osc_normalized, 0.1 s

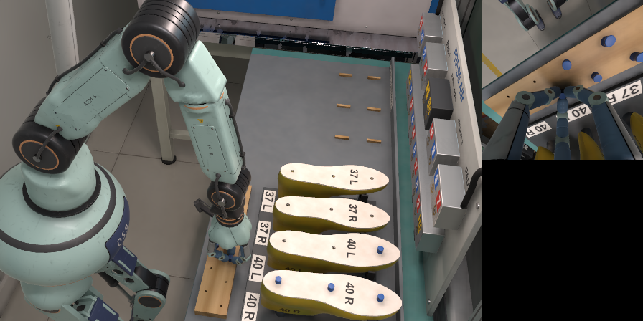R 338 -25 46, 0 1 -100, 87 50 0, 8, tips 0 -12 146, 10 6 146, -11 6 146. Base. Camera 473 -718 1137, -11 67 -74, 99 16 0

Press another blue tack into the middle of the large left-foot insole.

[0.000, 0.000, 0.000, 0.000, 0.000, 0.000, 1.00, 0.000, 0.000, 0.000, 0.000, 0.000, 0.000, 0.000, 0.000, 0.000, 0.000, 0.000, 0.000]
